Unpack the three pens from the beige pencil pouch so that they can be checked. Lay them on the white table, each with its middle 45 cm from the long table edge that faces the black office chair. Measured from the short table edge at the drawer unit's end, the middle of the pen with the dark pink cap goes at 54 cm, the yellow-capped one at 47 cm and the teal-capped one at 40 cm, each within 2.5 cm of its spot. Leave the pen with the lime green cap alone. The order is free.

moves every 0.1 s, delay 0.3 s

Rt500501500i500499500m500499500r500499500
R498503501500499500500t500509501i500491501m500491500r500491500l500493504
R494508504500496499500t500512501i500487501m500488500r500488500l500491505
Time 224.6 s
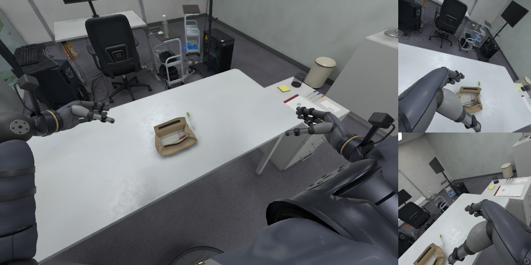C550 R575594342425540553557500582096t515488623i521606624m504606625r487607622l472604602e608501289 L427594352580548535551476417096t515512623i521394624m504394625r487393622l472396602e408611247

R489516508499492498500t500515501i500486501m500488500r500488500l501491504
R483526512498488497500t500513500i500488500m500488500r500488500l501490504
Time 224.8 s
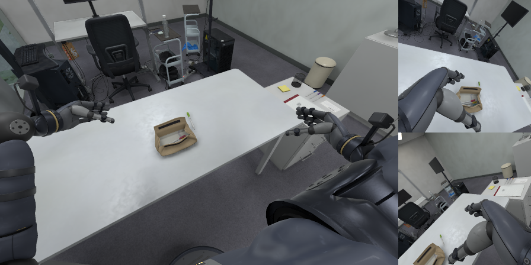C550 R575594342425540552557500582096t515489623i521604625m504606625r487606622l472604602e608501289 L427594352580548535551476417096t515512623i521394624m504394625r487393622l472396602e408611247

R478532515498485495500t500512500i500489500m500488500r500488500l500492502
R475534517499484494500t500513500i500489500m500488500r500488500l500487502
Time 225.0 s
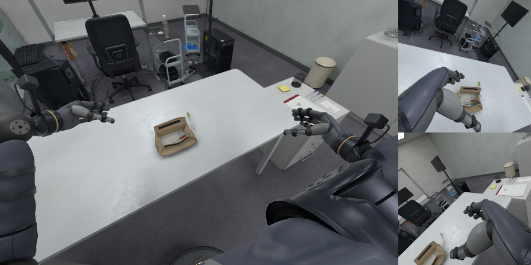C550 R573596343423541549554500584082t515498624i521594625m504596625r488596622l472597606e609503290 L427594352580548535551476417096t515512623i521394624m504394625r487393622l472396602e408611247

R473534519500484494500t500512500i500489500m500488500r500488500l500487500
R471533521501484493500t500510500i500488500m500488500r500488500l500489500
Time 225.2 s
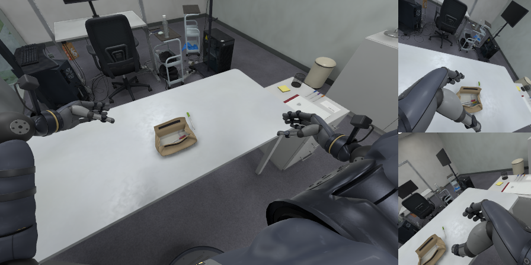C550 R569603346420543541545500589066t515507624i521586626m504589625r488589622l473591608e611507293 L427594352580548535551476417096t515512623i521394624m504394625r487393622l472396602e408611247

R469532522502485492500t500509500i500487500m500488500r500488500l500490500
R468531524503485492500t500509500i500488500m500488500r500488500l500488500
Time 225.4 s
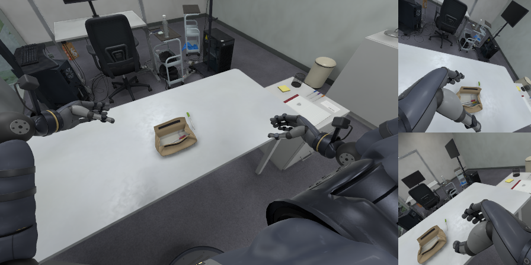C550 R563610349417547530534498594051t515514624i521580626m504581625r488581622l472583610e614514296 L427594352580548535551476417096t515512623i521394624m504394625r487393622l472396602e408611247

R467529526504485491500t500510500i500493500m500495500r500495500l500494500
R466527529505486491500t500504500m500495500r500495500l500495500
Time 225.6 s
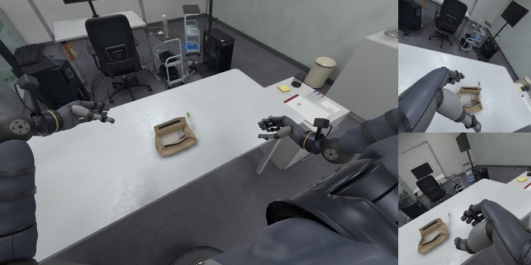C550 R557618354417551521522496597038t515520624i521572626m504573625r488573622l472576609e616523300 L427594352580548535551476417096t515512623i521394624m504394625r487393622l472396602e408611247

R465524530506488491500t500504500m500497500
R465522532506489490500t500503499i500497499
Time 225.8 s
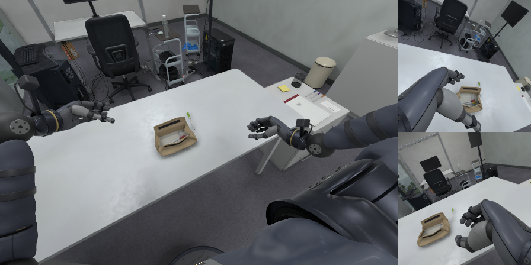C550 R551623357417555514513493599028t515524625i521566626m504568626r488568622l472570610e618532302 L427594352580548535551476417096t515512623i521394624m504394625r487393622l472396602e408611247

R464520533506490490500t500500499i500499500
R464518534506491490500t500501500
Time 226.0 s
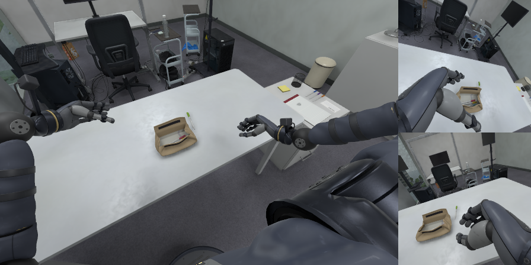C550 R542631365421561506499488599020t515529625i521563626m504564626r488564622l472566609e618543304 L427594352580548535551476417096t515512623i521394624m504394625r487393622l472396602e408611247

R463516535506492489500i500501500
R463514536505493489500e473553512
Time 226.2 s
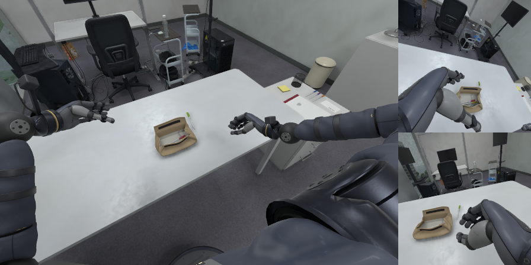C550 R536635370424565504492485599017t515531624i521562626m504563626r488563622l472565609e618554306 L427594352580548535551476417096t515512623i521394624m504394625r487393622l472396602e408611247

R462513535504494489500
R462513534503495489500
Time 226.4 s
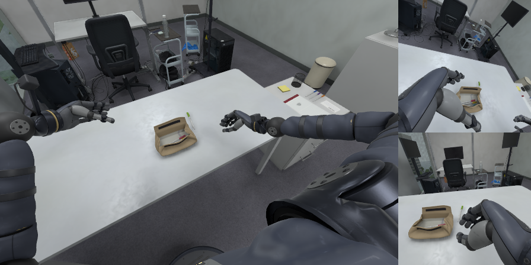C550 R526640379430571501482481597017t515531624i521562626m504563625r488563622l472565609e615566308 L427594352580548535551476417096t515512623i521394624m504394625r487393622l472396602e408611247

R460512533501495489500
R457512528499495489500
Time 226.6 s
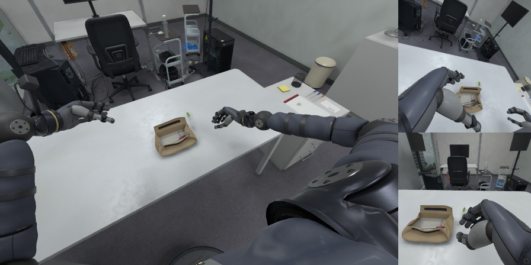C550 R518643386436577500475480595016t515531624i521562625m504563625r488563622l472565609e609577311 L427594352580548535551476417096t515512623i521394624m504394625r487393622l472396602e408611247

R453512522497494489500
R451512514494494488500
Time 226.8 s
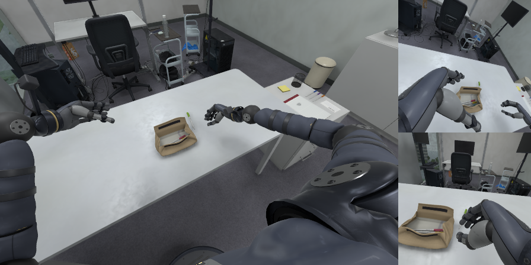C550 R512645392441581499471480594016t515532624i521562625m504563625r488563622l472565609e600586315 L427594352580548535551476417096t515512623i521394624m504394625r487393622l472396602e408611247

R452510505492493489500
R455509497491492491500
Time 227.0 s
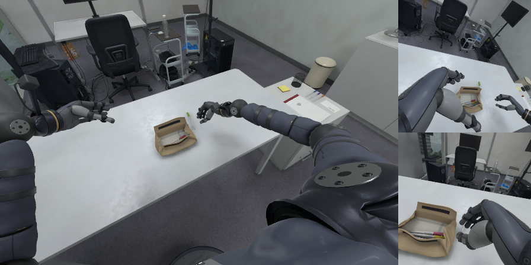C550 R501649399449586495464485592016t515532624i521562625m504563625r488563622l472565609e590592321 L427594352580548535551476417096t515512623i521394624m504394625r487393622l472396602e408611247

R464507493492493493500
R476505493495496495500
